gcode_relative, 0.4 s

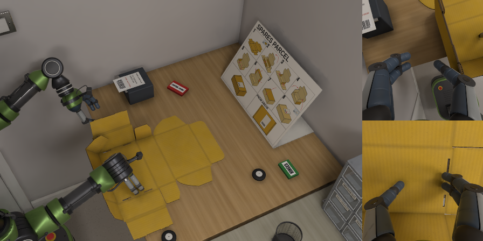R 529 -52 782, 29 0 -96, 11 -99 3, 76, tips 0 -47 146, 12 46 147, -12 46 146. L 485 220 876, 50 -9 -86, -35 -93 -10, 46, tips 0 32 145, 12 -32 147, -12 -32 147. Base. Camera 354 -854 2121, 26 57 -78, 91 -42 0

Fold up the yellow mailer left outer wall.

T1 G91 G1 X0.0 Y0.0 Z0.0 A0.0 B0.0 C0.0 S81.7
T2 G91 G1 X-1.9 Y-38.7 Z1.6 A-18.0 B1.0 C4.0 S47.1
T2 M100 (thumb) 0.0 0.9 1.1
